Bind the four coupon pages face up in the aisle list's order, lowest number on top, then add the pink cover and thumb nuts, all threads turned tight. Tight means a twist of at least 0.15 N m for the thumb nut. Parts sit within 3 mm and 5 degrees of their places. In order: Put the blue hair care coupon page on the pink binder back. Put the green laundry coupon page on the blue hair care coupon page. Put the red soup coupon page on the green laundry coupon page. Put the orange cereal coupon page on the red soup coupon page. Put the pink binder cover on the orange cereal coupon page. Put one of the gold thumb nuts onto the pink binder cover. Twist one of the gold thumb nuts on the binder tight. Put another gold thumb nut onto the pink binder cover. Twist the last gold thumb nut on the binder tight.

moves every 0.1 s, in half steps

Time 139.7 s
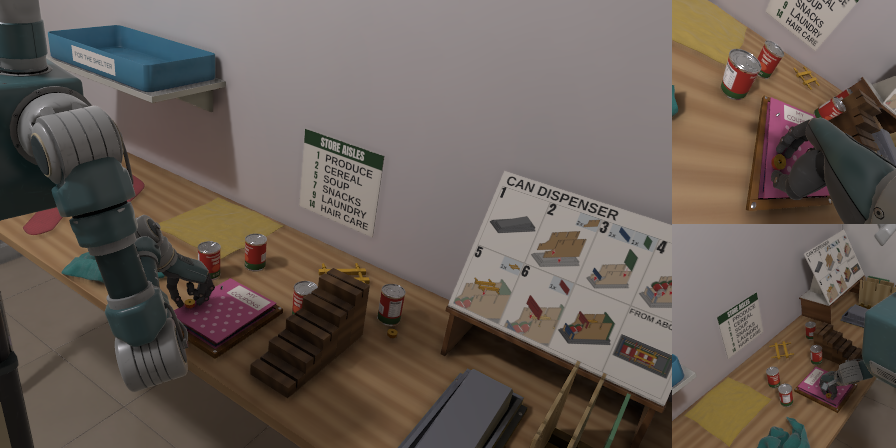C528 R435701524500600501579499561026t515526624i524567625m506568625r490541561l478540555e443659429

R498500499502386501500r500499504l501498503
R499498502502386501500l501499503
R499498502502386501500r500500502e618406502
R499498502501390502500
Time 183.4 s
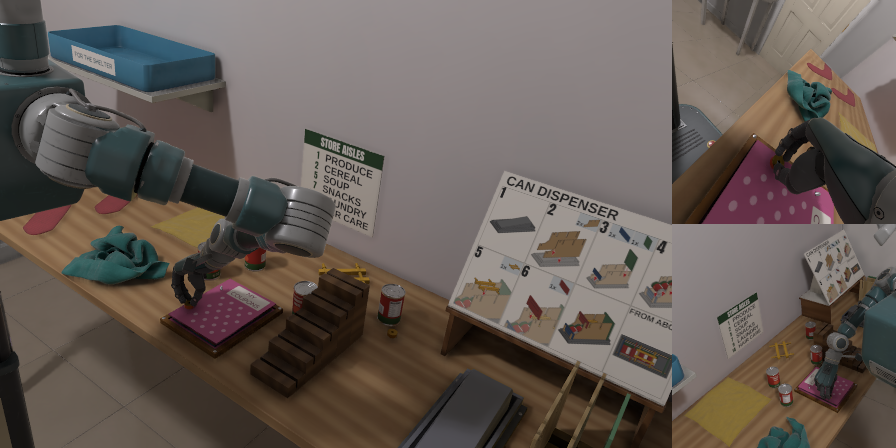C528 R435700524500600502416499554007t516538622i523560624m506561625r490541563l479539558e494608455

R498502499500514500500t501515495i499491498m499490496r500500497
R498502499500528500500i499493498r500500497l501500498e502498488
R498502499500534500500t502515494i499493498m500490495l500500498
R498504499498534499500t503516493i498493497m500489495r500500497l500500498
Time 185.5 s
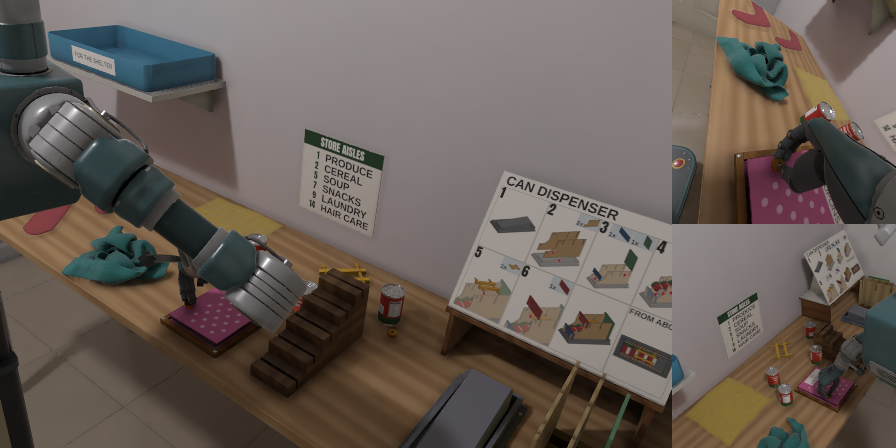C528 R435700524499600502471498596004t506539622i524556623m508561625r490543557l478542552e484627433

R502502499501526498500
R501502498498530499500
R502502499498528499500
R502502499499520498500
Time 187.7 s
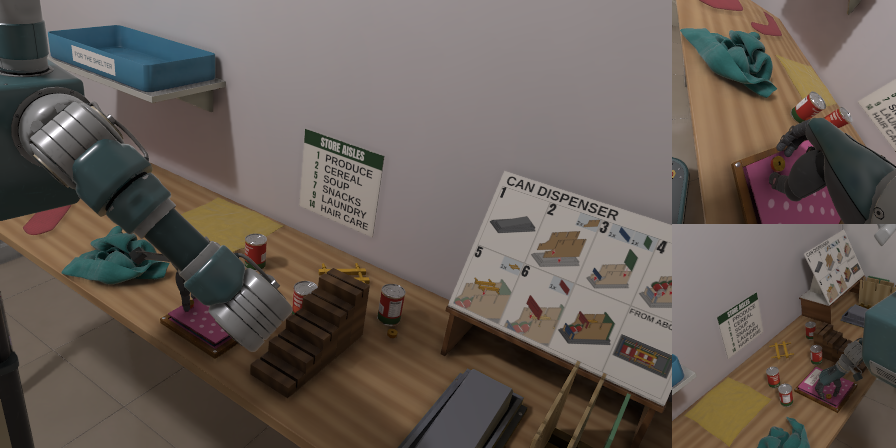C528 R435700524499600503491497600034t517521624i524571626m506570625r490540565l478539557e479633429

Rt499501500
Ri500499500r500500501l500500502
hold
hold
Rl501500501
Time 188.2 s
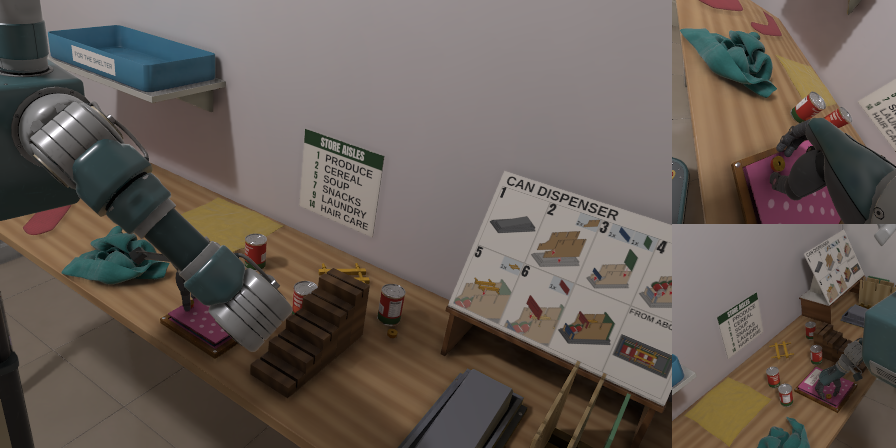C528 R435700524499600503491497600031t515523624i524570626m506570625r490540566l478539559e479633429

R500500500499496498500
R503504497497488497500
R505506497496482499500
R504506499498480499500
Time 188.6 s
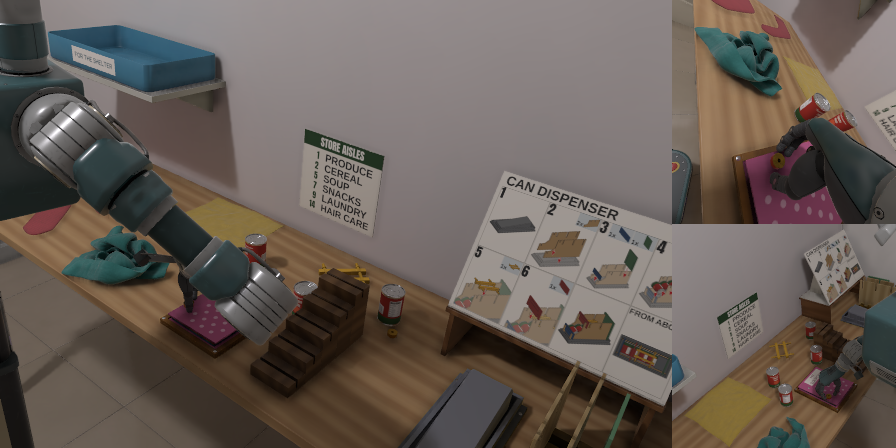C528 R436701524500600501482499598031t515523624i524570626m506570625r490540566l479539560e481631431

R502504499500486500500
R498500499500494500500
hold
hold
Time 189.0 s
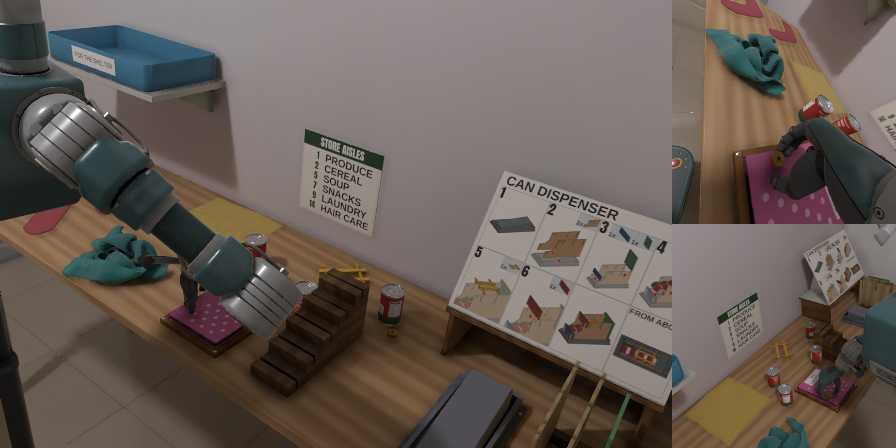C528 R436701524500600501477499597031t515523624i524570626m506570625r490540566l479539560e482630432

hold
R496502501
R496504501
R496506501
R496506501
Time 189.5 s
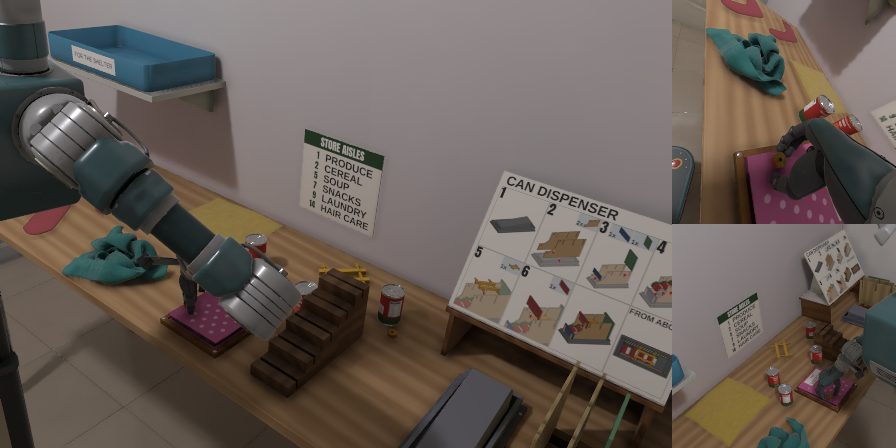C528 R436702524500600501477499597031t515523624i524570626m506570625r490540566l479539560e482630432

R494506500
R498500499
Rt501501500
hold
hold
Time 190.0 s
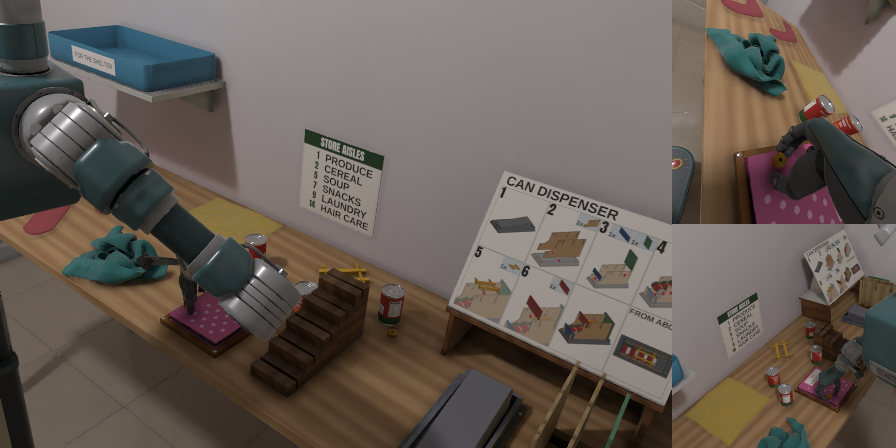C528 R436702524500600501477499597031t515524624i524570626m506570625r490540566l479539560e482630432

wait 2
R496500501500498500500t500504500i500495500m500496500
R494500500t500505500i500494500m500495500
R496500501502498501500t500505500i500494500m500495500
Rt500505500m500495500
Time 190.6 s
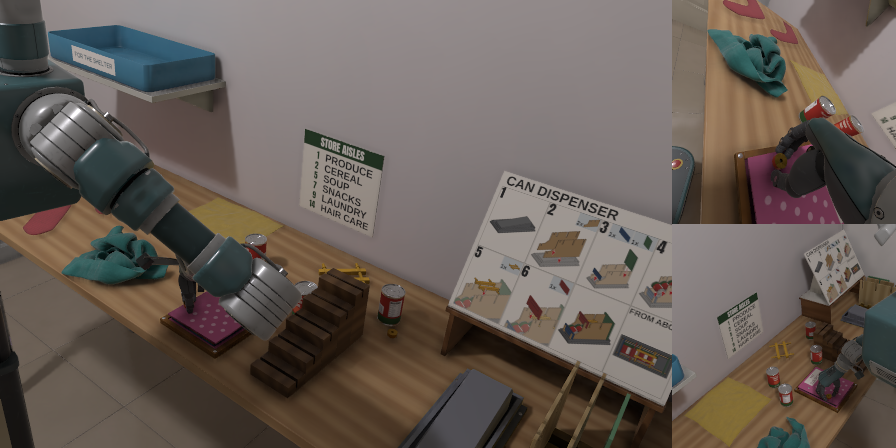C528 R435702524500600501476499597022t515528624i524565626m506565625r490540566l479539560e482630432

R498500499t500504500i500500499m500495500
Rt500504500m500495500
Rt500505500m500500499
Rt501510497i499493499m500495498r500500499l500500499
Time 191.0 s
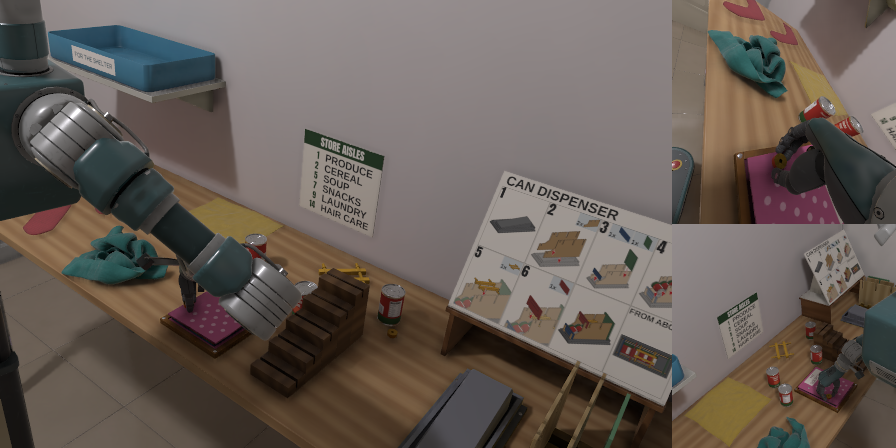C528 R435702524500600502476498597019t515531625i524566625m506563626r490540566l479539560e482630432

R496500499498510499500t502522492i498487497m499489495r500500497l500500497
R496500501500520500500t503530487i497483495m499483493
R496500501500526500500t504528488r500500497
R496498499501526498500t505529487i497484494r500500497l501501498
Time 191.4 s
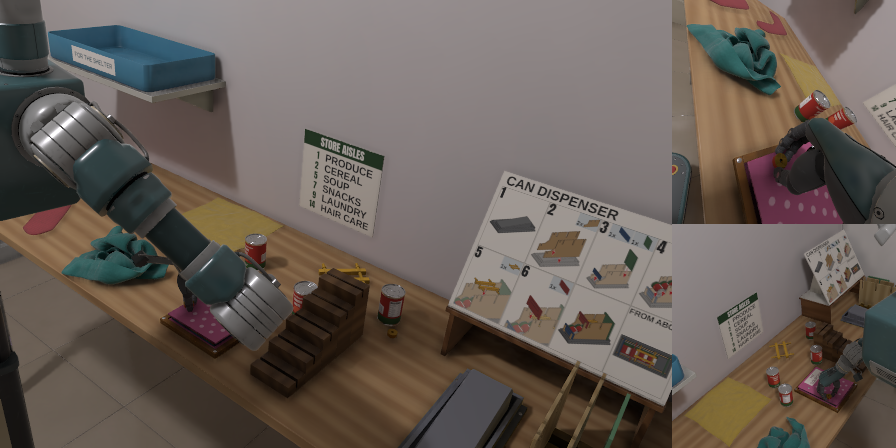C528 R435702524500600501490499600014t513533624i524563625m506561625r490540563l479540557e479633430

R496498499501524498500l501501498
R496500501500524500500i497483494r500500497l501501498
R498500501500516500500t508528488r500500497l500500498
hold
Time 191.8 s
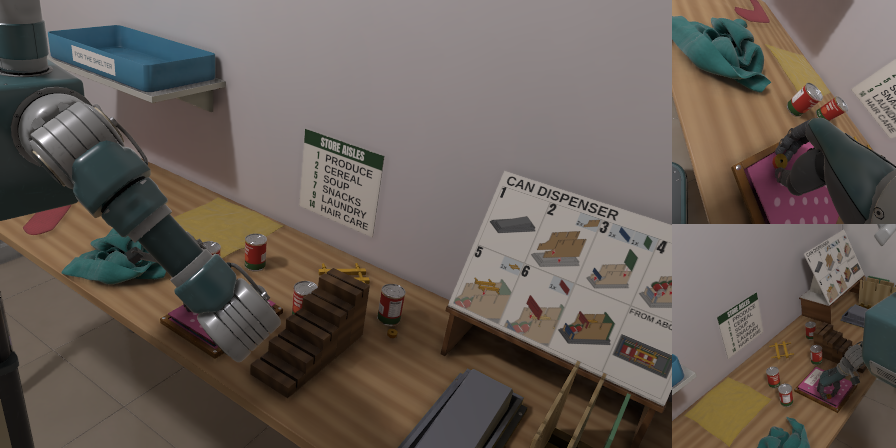C528 R435702524500600502504498600014t511533624i523562625m506561625r490540560l479540554e475638428

Rt510529488i498485495r500501497l500500498
hold
R498498499500502500500
R496498499500512500500t511529488m499485493r500501499l500501498
R496500499498524499500
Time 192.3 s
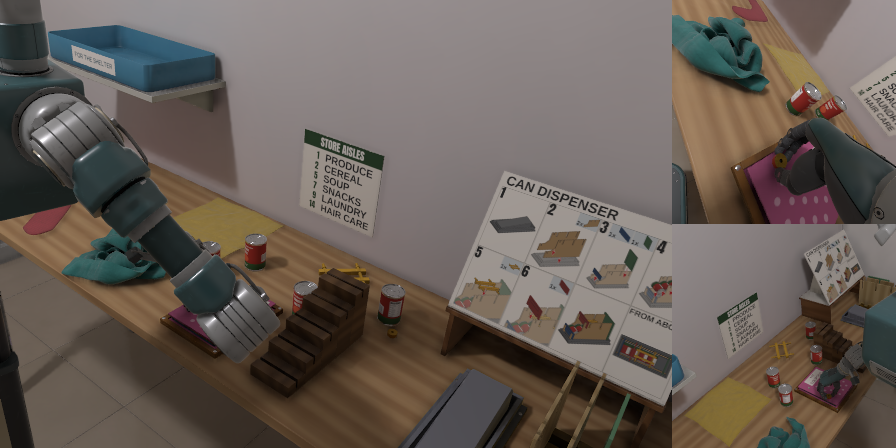C528 R435702524500600502507498600014t511533624i525562625m506561625r490541557l479541552e474638427

R496498501498530499500
R496498501500530500500t512529487i496484494r499501499
R496500501500530500500
R496500499500528500500e479518502
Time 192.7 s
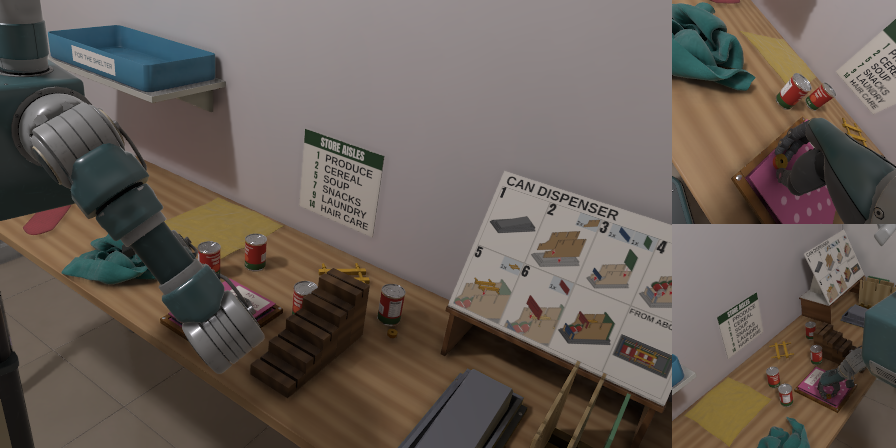C528 R435702524500600501528499596013t508533623i524561625m505561625r490542556l478542551e468644427

R498498499501518498500t516529487
R498498499499508498500
hold
Rt517529487
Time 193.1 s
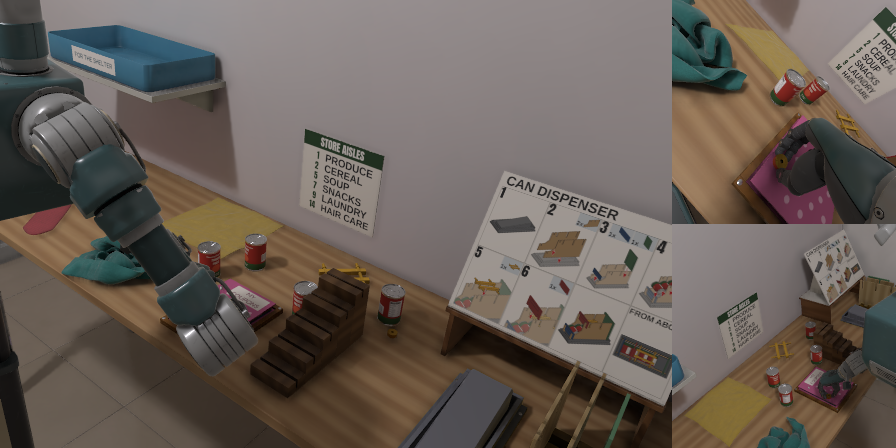C528 R435702524500600501535499594013t509533623i524562625m505561625r490542556l478542551e467645427

Rt514523492i498488496m500488495
R496500499500500500500t505508498i499496499m500496498
Rt499500500i500501500m500501500
Rt500499500
R498498499t501498500i500502500m500501500
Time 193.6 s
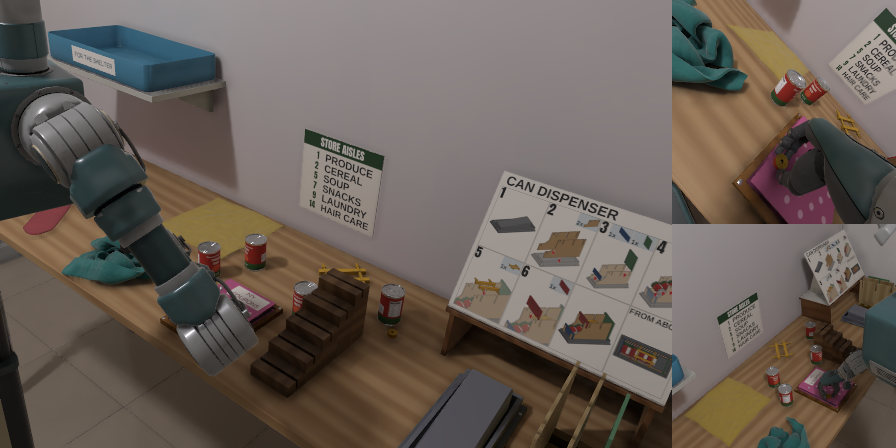C528 R435702524500600501535499594017t507532624i524563625m505564626r490542556l478542551e467645427

R501492498t501498500i500502500m500501500
R505480497t502494500i499506500m500505499r500499501l500499501
R519464493500504500500t504489500i500512499m500510499r500497503
R536452486500508500500t505490501i499511500m500509500r500498506l501498505
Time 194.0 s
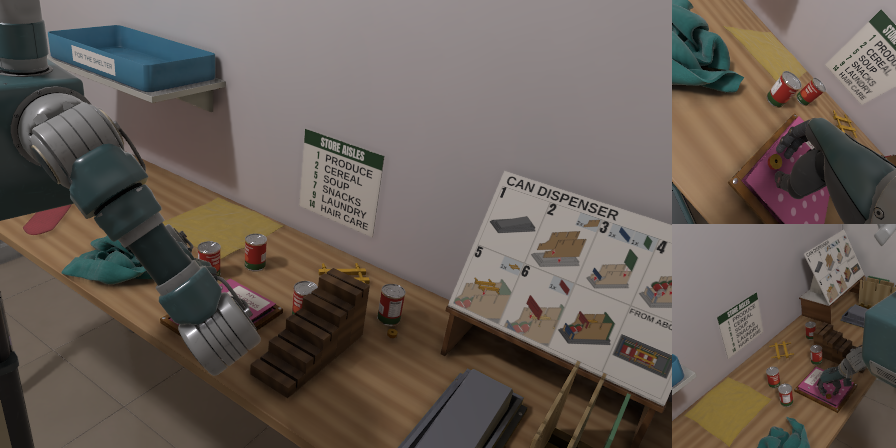C528 R437698523500600501536499593028t510526624i524570625m506569625r490541557l478541551e468643426

R557446475500514500500t505494501i500505500m501505500l501499504
R577444465499518502500i500499500
R592450456501522502500r500500502l500500502e538426442
R599456454501524502500r500500502
